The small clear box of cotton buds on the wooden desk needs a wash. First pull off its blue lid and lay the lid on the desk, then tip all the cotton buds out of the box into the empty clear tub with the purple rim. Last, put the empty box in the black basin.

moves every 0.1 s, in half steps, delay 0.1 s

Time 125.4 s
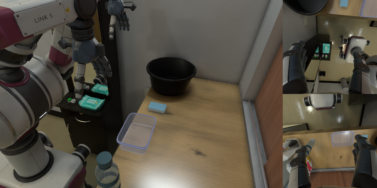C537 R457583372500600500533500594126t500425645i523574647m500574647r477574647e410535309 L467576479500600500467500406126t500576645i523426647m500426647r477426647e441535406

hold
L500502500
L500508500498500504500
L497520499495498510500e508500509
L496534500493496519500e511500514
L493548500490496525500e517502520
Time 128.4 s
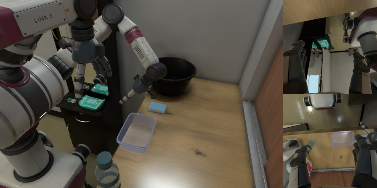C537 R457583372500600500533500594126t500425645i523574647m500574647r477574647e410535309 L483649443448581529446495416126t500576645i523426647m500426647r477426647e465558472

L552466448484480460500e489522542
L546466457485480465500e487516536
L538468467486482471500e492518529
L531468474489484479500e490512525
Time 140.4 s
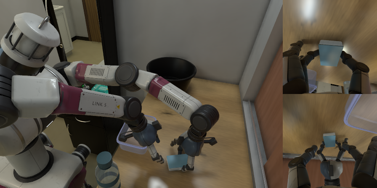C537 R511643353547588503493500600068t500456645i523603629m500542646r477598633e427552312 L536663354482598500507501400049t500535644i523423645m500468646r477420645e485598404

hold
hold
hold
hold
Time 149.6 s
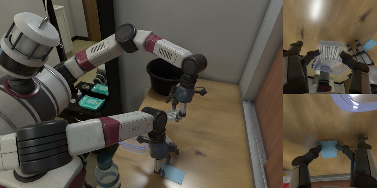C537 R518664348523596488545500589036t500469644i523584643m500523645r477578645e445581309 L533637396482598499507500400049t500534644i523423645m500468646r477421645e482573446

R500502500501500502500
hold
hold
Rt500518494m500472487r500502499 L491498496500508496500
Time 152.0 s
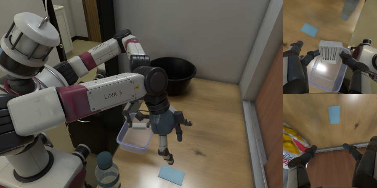C537 R521617334536592482544500590070t500455645i523602629m500543646r477601631e432561302 L493633375497583444400500506049t500534644i523423645m500468646r477421645e474591484

L481498488486528504500
L489498493492516503500
hold
hold
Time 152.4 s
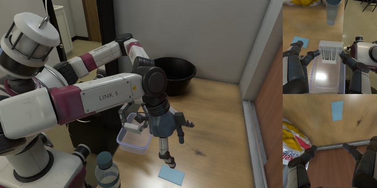C537 R521615331538591482544500590070t500455645i523602629m500543646r477601631e431560301 L488632372483576438404500527049t500534644i523423645m500468646r477421645e475595484

hold
hold
hold
hold
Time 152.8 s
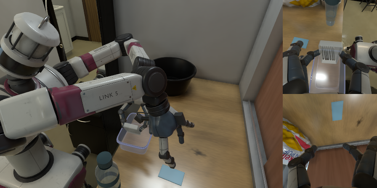C537 R521615331538591481544500590070t500455645i523602629m500543646r477601631e431560301 L487632372482576438404500528049t500534644i523423645m500468646r477421645e475595484

R500498500
hold
hold
hold
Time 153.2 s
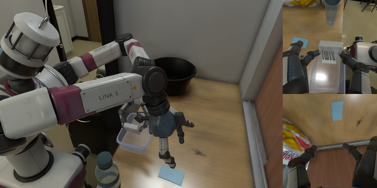C537 R521615331538591481544500590070t500455645i523602629m500543646r477601631e431560301 L488632372482576438404500528049t500534644i523423645m500468646r477421645e475595484

L500504504492500503500
L503508508483502506500
L503512517469502510500
L507514522458500512500
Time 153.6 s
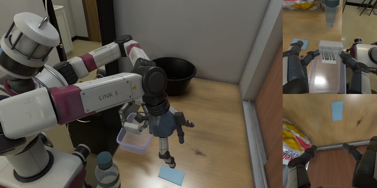C537 R521615331538591481544500590070t500455645i523602629m500543646r477601631e431560301 L488633373479570432404500529049t500534644i523423645m500468646r477421645e474597487

L507514526450500515500
L509514525449500516500
L509512522452500514500
L507512522456500513500
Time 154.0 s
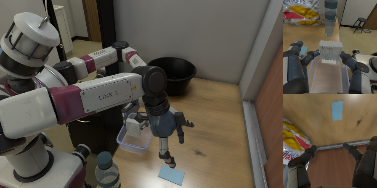C537 R521615331538591481544500590070t500455645i523602629m500543646r477601631e431560301 L489635377474541413404500529049t500534644i523423645m500468646r477421645e467610497

L506510520461500513500
L506508517464500511500
L505506516466500510500
L505504516466500510500
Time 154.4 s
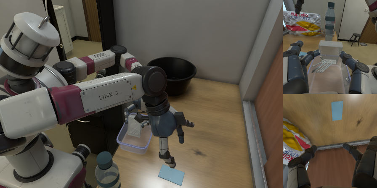C537 R521615331538591482544500590070t500455645i523602629m500543646r477601631e431560301 L490636381471513405404500529049t500534644i523423645m500468646r477421645e462618501

L504502514469500510500
L503500512472500508500
L503500508478500507500
L502500506486498504500
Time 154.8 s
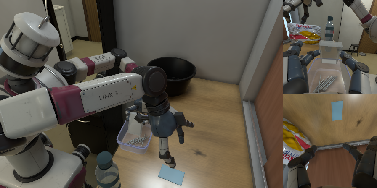C537 R521615331538591481544500590070t500455645i523602629m500543646r477601631e431560301 L491636384472491405404500529049t500534644i523423645m500468646r477421645e461623502

L502500503492500503500
hold
L500502500500500500500
hold
